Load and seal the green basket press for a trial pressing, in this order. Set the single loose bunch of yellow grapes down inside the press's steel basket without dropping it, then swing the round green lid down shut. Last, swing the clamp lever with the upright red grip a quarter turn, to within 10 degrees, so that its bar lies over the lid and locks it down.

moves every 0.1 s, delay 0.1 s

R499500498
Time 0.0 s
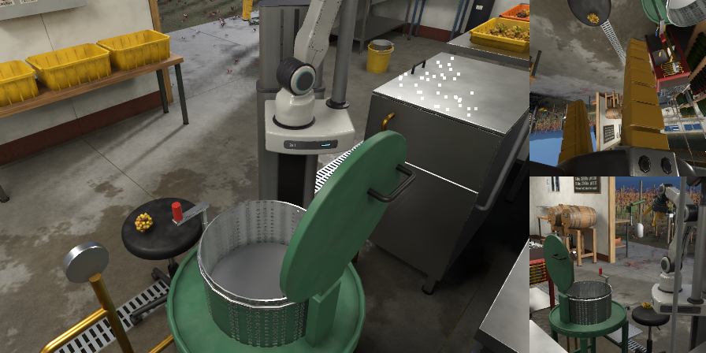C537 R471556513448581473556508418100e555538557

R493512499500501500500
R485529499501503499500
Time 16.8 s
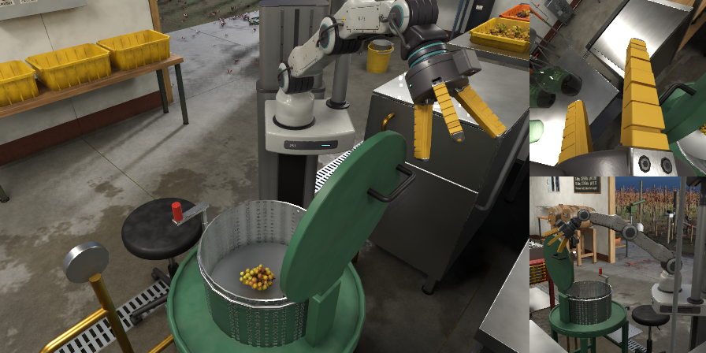C537 R577579373522564427403514483101e545564477

hold
hold
R497499501
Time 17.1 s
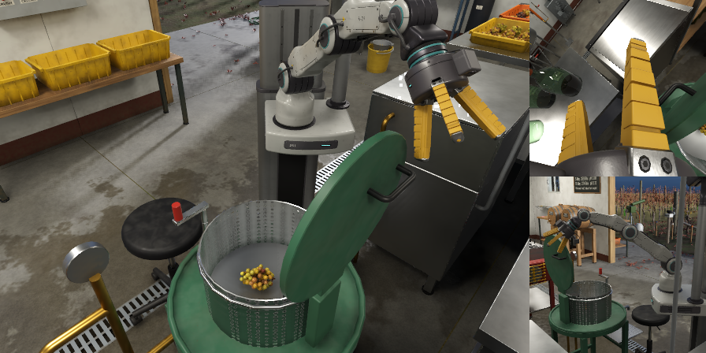C537 R577580373522564427403514483101e545564477

R497499502
hold
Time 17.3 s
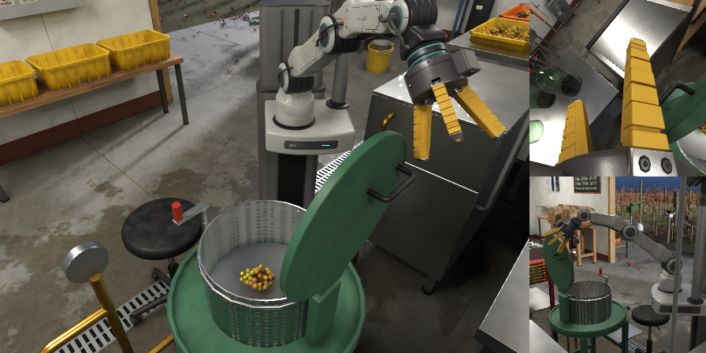C537 R577580373522564427403514483101e545564477

R498499501
hold
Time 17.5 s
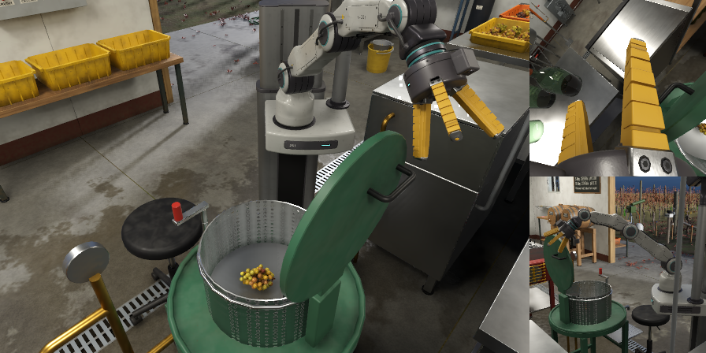C537 R577579373522564427403514483101e545563478

hold
R496505499501500500500
R493513498502500502500
R490517498504500503500
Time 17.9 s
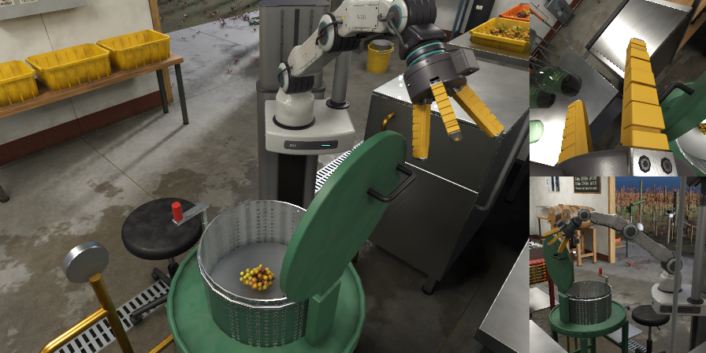C537 R576580373522565427402514483101e544563478

R489515501504500503500
R487510505504499504500
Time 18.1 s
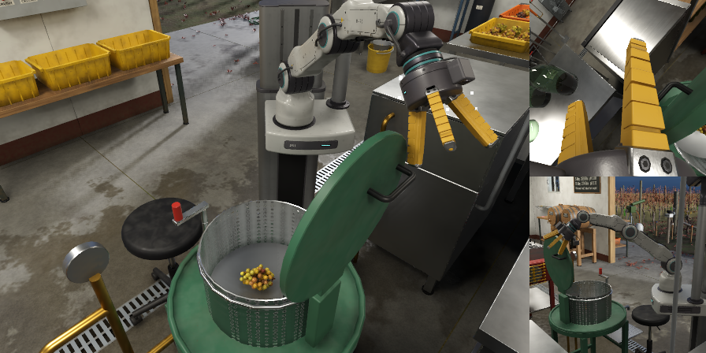C537 R574584373521567429402512483101e544565476

R485506509505499504500
R483506510506499504500
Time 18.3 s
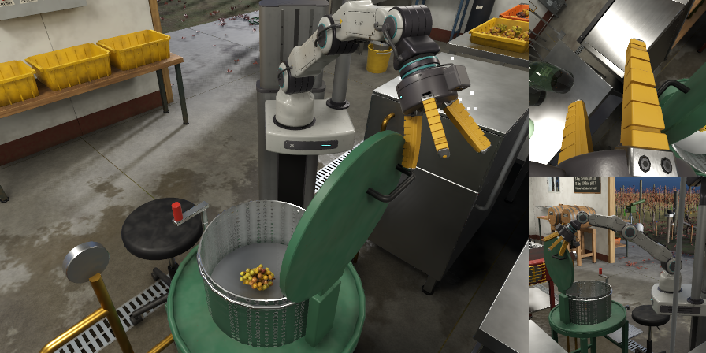C537 R573586374519570431402510483100e543564477

R484505511507499504500
R485505511507499504500
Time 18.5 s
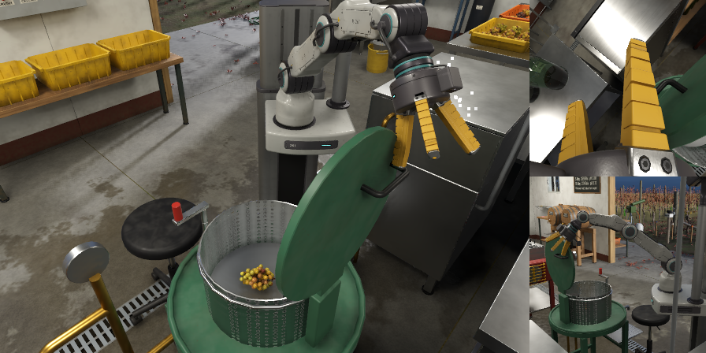C537 R570587375518572433402509483100e542563477

R485506512507498504500
R485510511507498504500
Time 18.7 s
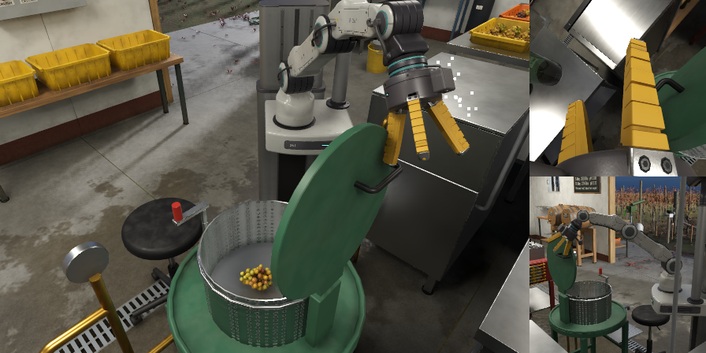C537 R566589378515577438402506483100e541564476

R486515508507498504487
R487520504507498504500
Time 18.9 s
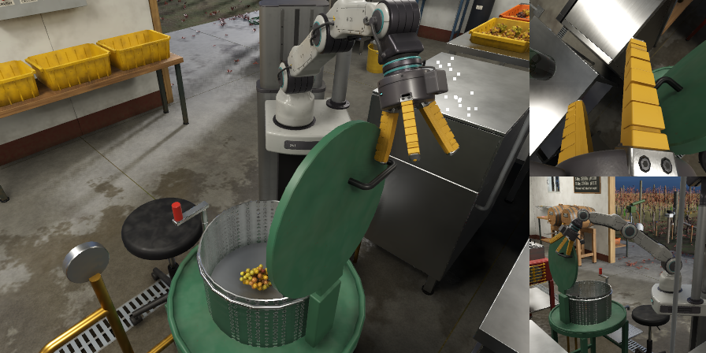C537 R564590379514580441402504482101e540563476

R489524500506498503475
R492524499506498503500
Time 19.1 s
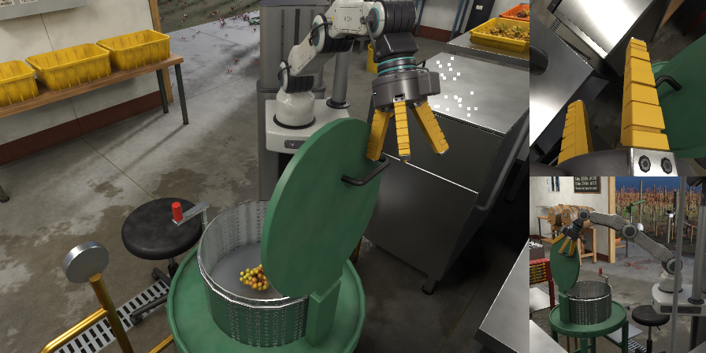C537 R560592383511584446402502482101e539564476

R497512508506497503463
R491505516505498503500
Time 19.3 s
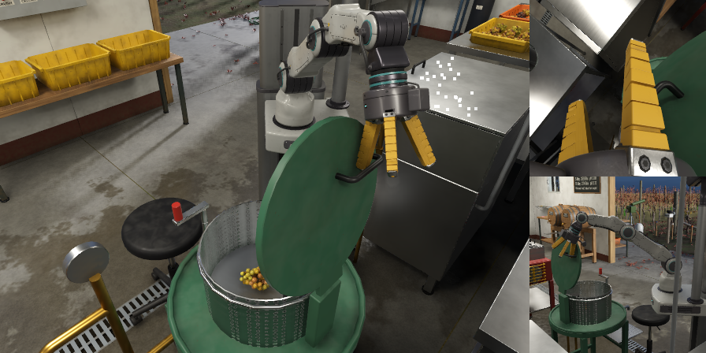C537 R557597382510586449402501482099e538566474

R483504520503499502461
R478505523502500502500
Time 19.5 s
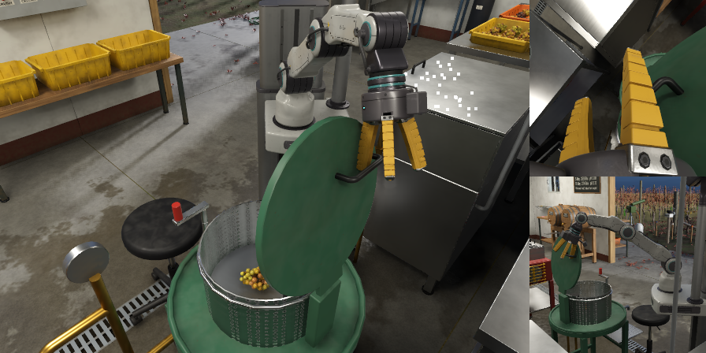C537 R556599384509588453402499480086e538564475

R476507524502500502465
R475510524503500502500
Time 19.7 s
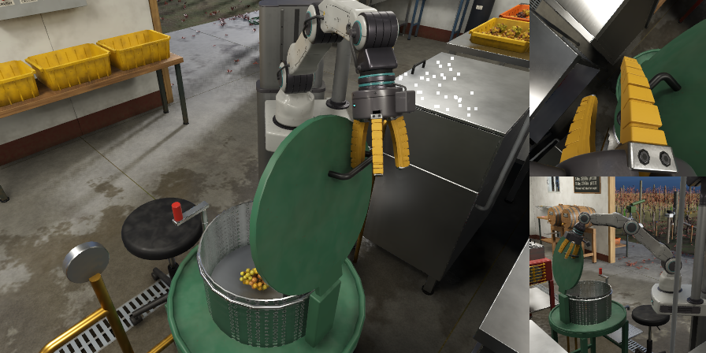C537 R551601389507589455402498479065e535557481

R475512525503500502469
R474513525502500502500
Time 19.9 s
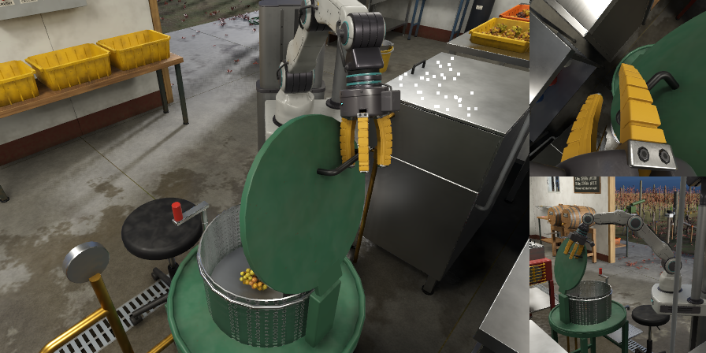C537 R546603394506590457402497479048e533552486

R473514526502500502474
R472517526501501502500
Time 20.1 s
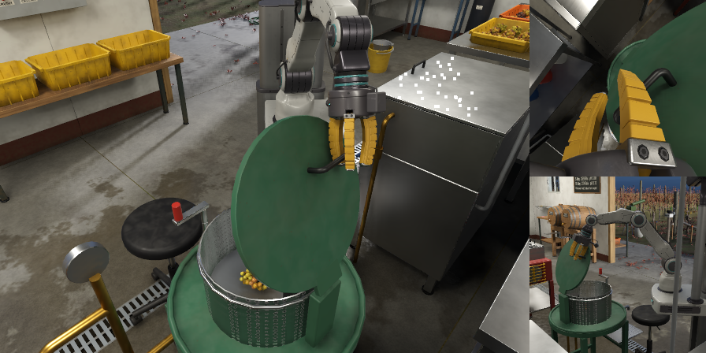C537 R541606400505591458402495479032e531547491

R472519525500501502500
R472522525500500502500
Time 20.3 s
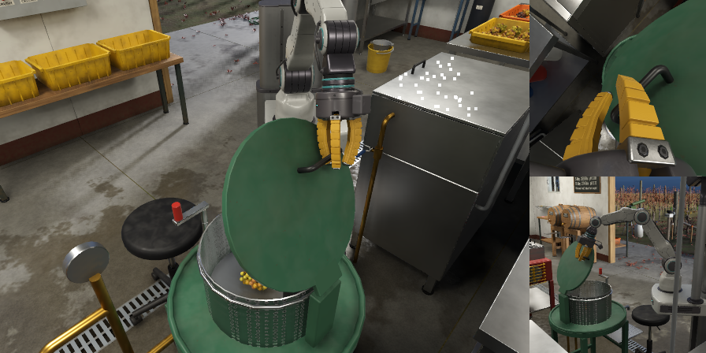C537 R535609405503591459402494480016e528544496

R472524525501500503500
R473527524
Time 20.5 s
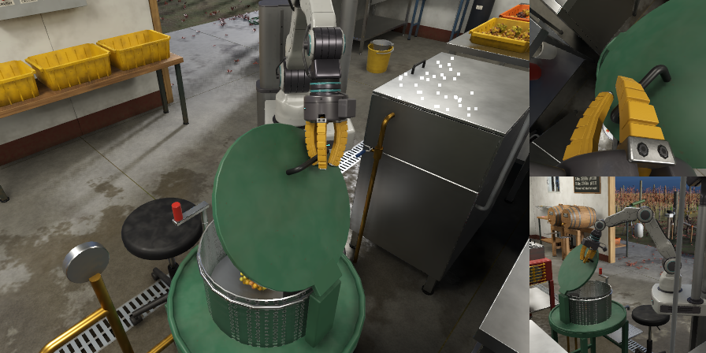C537 R531613409502591458402493480016e526542500

R474528522500501502500
R476529520500501502500
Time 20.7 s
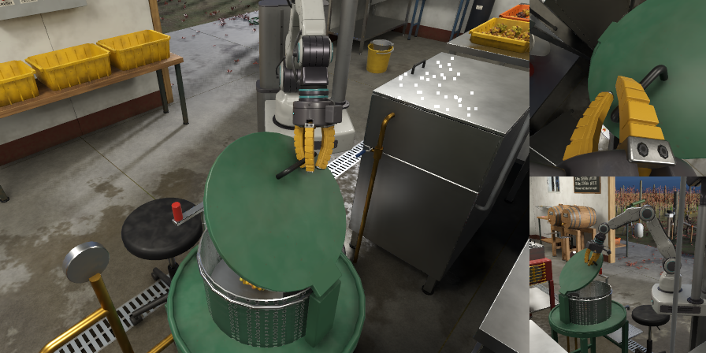C537 R525619415500591459402491480016e525540503

R478531518500500502500
R480532516501500502500
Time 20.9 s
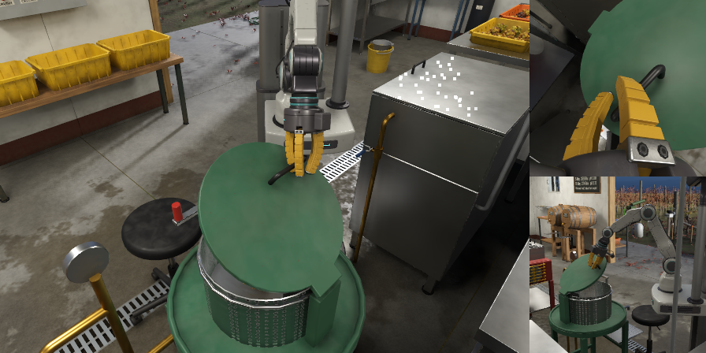C537 R519627421498591459403489481016e523539504

R482532514501500502500
R484532512
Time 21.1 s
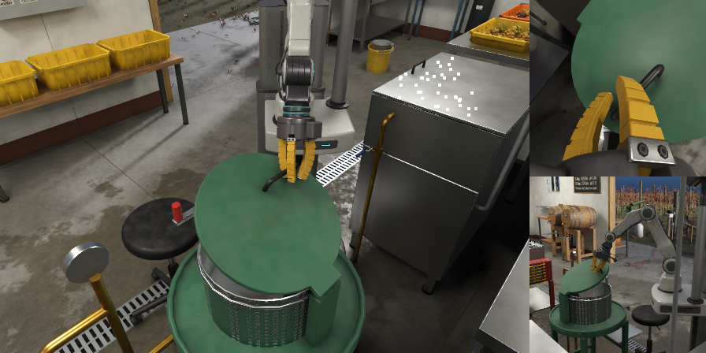C537 R515634425497591459403488481016e522540503

R487530509500501501500
R489528507500501501500
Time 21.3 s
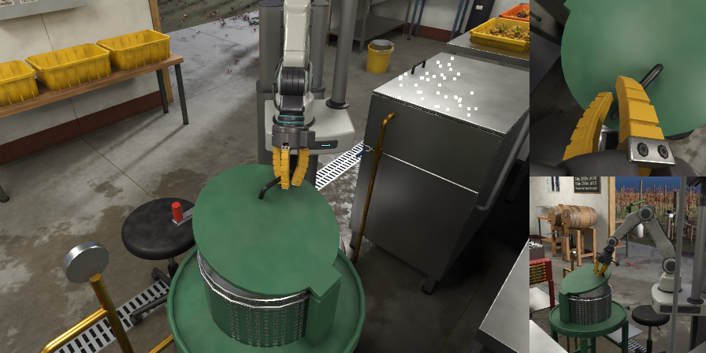C537 R512642428495591459403486481016e521541501

R491526505500500501500
R493523503
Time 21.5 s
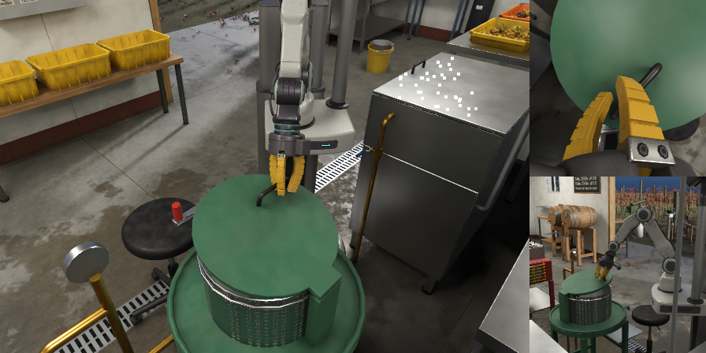C537 R510648430495591459403486481016e519543498

R494519502
R495514501
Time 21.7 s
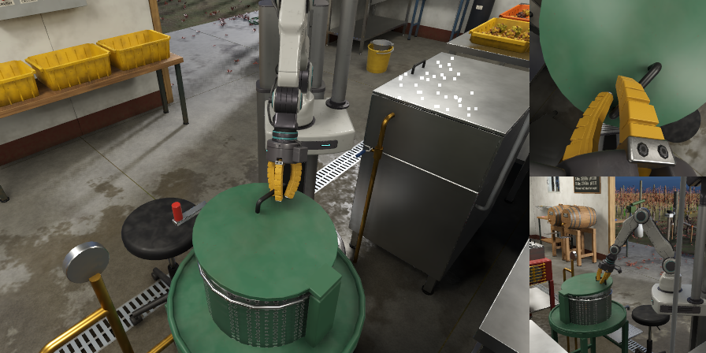C537 R509654431494591460403485481017e518545495

R497510499
R498507498
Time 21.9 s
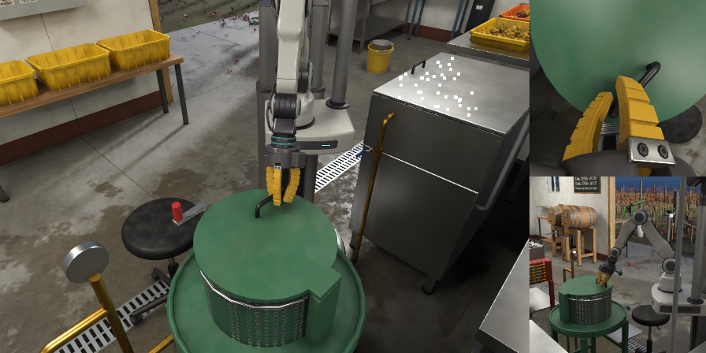C537 R508658432494591460403485481017e518547492

R498504498500500500500
R498501498
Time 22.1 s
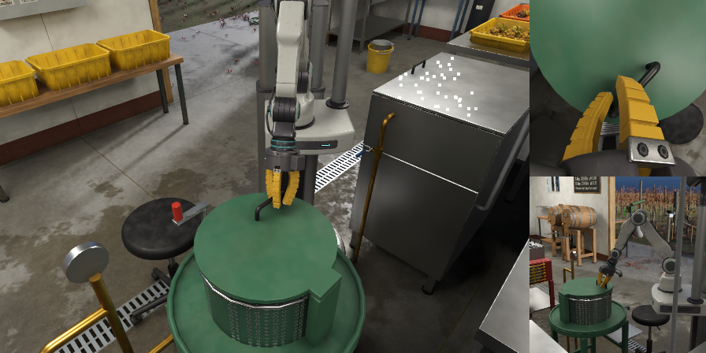C537 R508660432494591460403485481017e517548491

R498500498
hold
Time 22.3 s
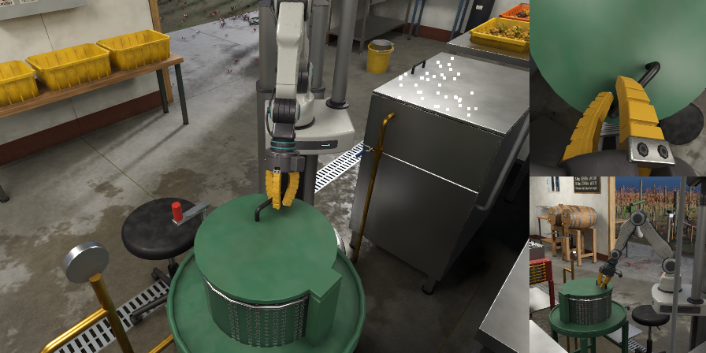C537 R508660432494591460403485481016e517548491

hold
R499500499500500500527
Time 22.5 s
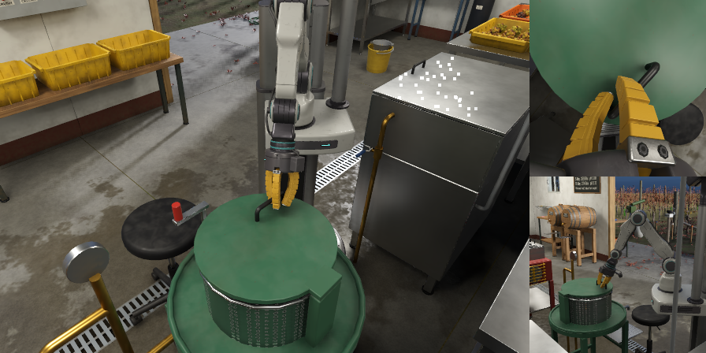C537 R508660432494591460403485482016e517548491

hold
hold
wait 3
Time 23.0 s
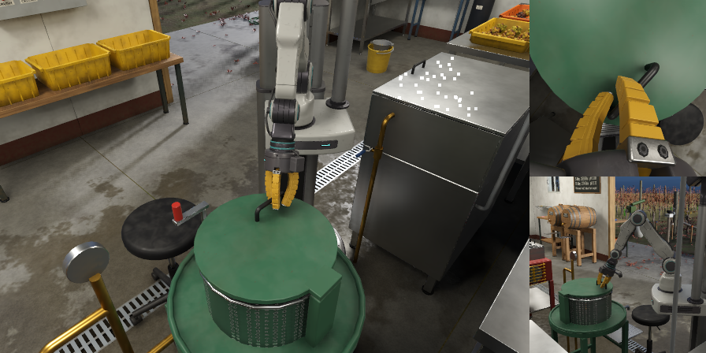C537 R508660432493591460403485482016e517548490

hold
hold
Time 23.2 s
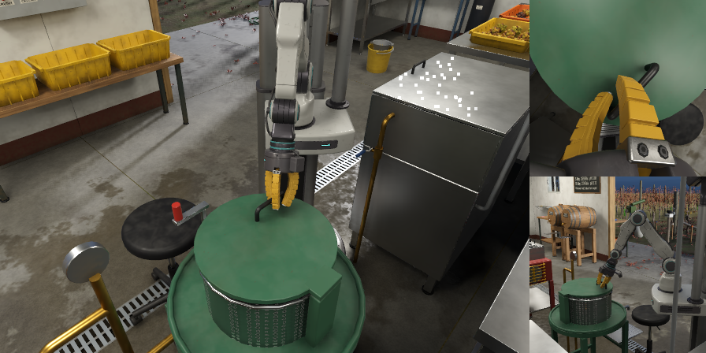C537 R508660431493591459403485482022e517548490

hold
hold
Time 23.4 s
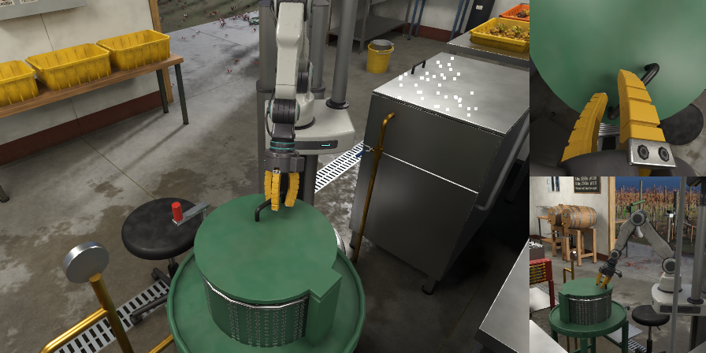C537 R508660431493591460403485482039e517548490

R500500500500500500509
R497490500
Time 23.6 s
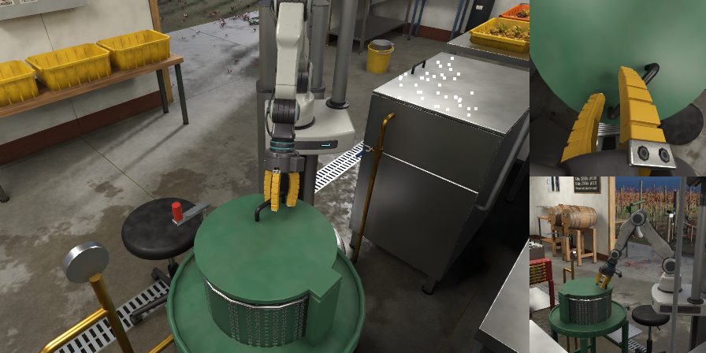C537 R508660431493591460403485482048e517548490

R492475500500501500504
R483464498500503501500
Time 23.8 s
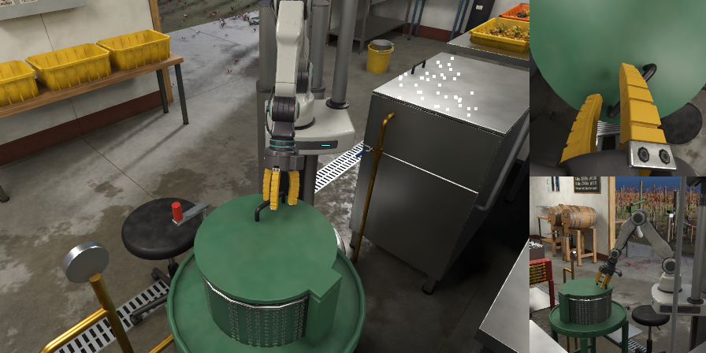C537 R507659431493591460403485481054e517548491

R473461495500504501500
R464465492501505501500
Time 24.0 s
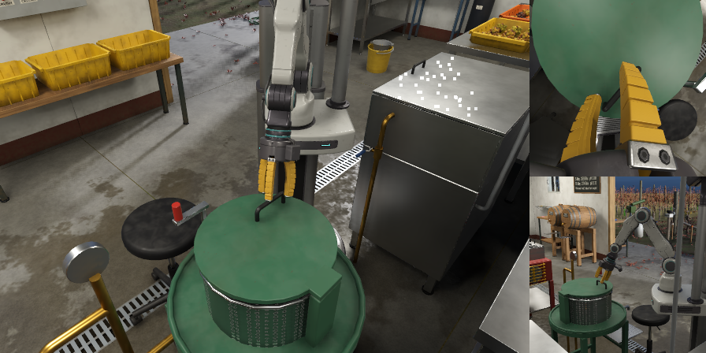C537 R503649431492591460403484484057e517544497

R458471491501506501500
R453479490500507501500
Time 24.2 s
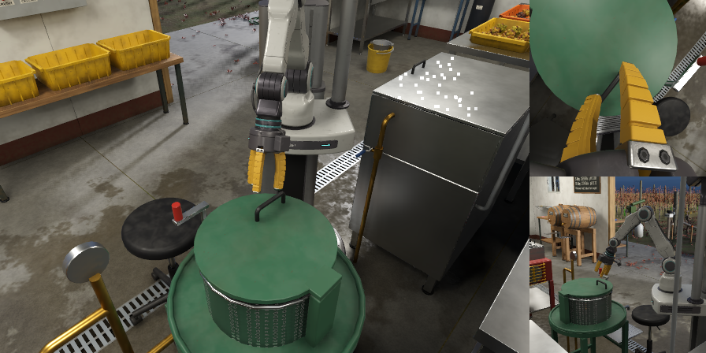C537 R495642429489591461402483488057e515542500

R450485491500508501500
R448492491500507501500
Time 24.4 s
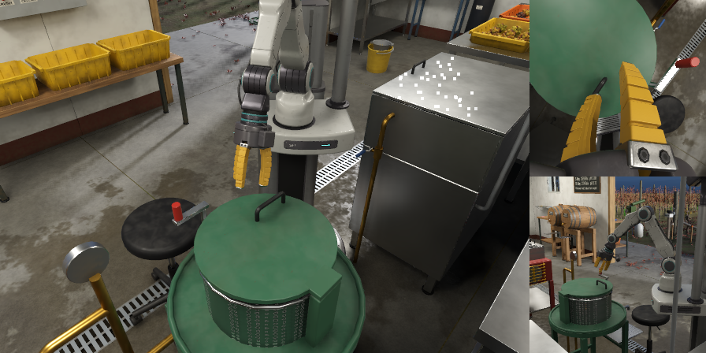C537 R485638427487591461402483493057e512542501

R447498492500507502500
R448506493500507501500
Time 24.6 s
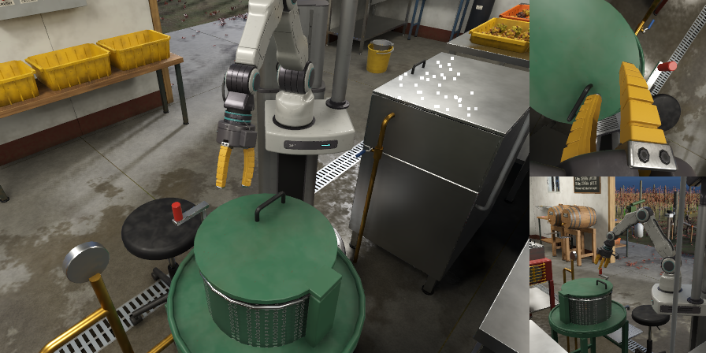C537 R475636425484591463402482498057e508544499

R449512493500506501500
R451518494500505502500
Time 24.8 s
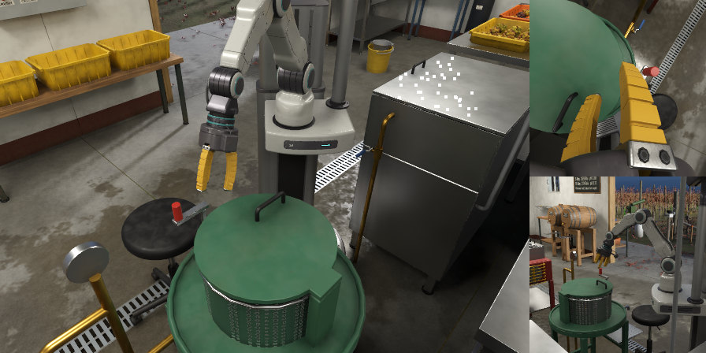C537 R467637423482591463402481502057e503547496

R454524495500504502500
R463528497500504501500
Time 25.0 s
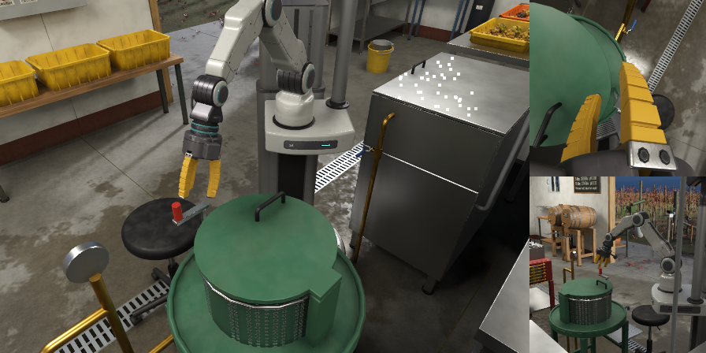C537 R454642421479591465402480506057e497552493

R473528497500503501460
R482525498499502501460
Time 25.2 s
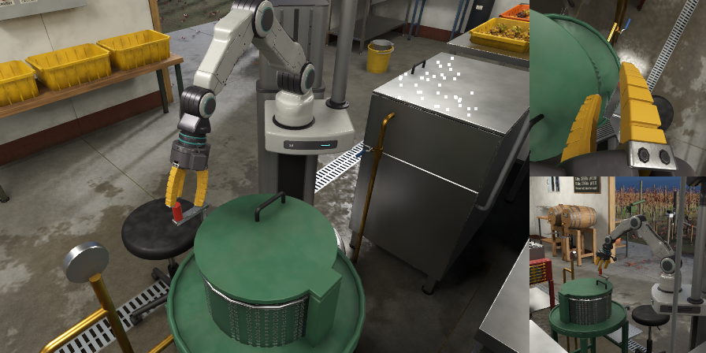C537 R448647421478591466402480509057e492557490

R489521499499501501460
R495513499
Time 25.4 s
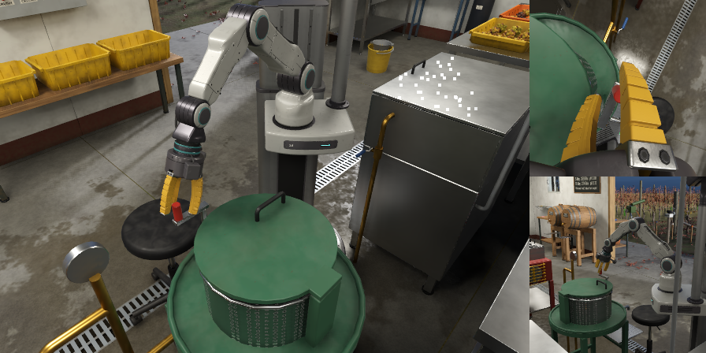C537 R443654420477591466403479510056e489561487

R499505500500500500461
hold
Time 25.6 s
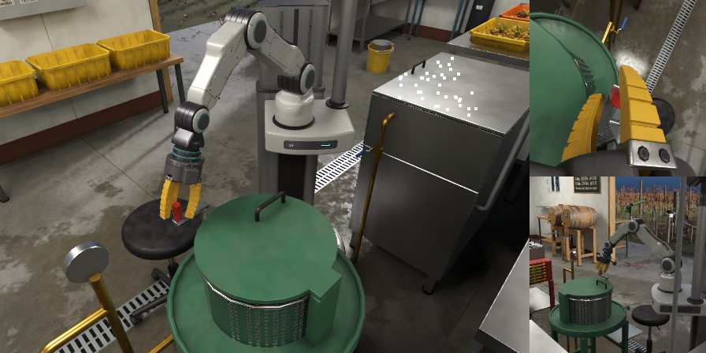C537 R443656420477591465403479511048e488563486

hold
hold
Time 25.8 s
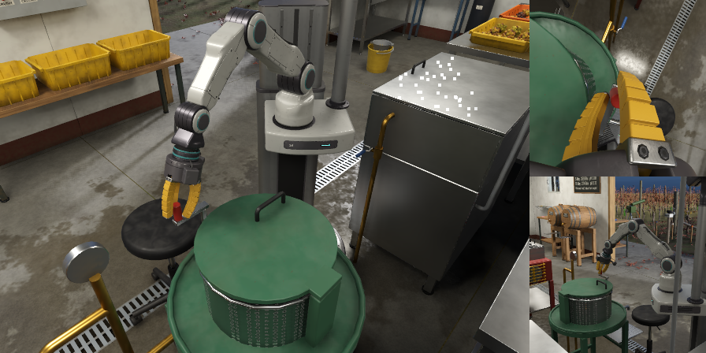C537 R443656420477591466403479510027e488563486

hold
hold
